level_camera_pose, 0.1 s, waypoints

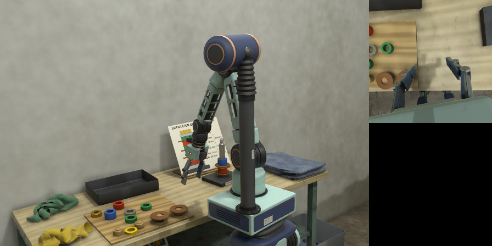R 1 678 1812, -21 96 21, 70 -1 71, 95. Base. Camera 1674, -1 22 98, 100 5 0
R500669703479596521570499571095 B500500500

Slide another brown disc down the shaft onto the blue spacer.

R492673692478596519564500577095
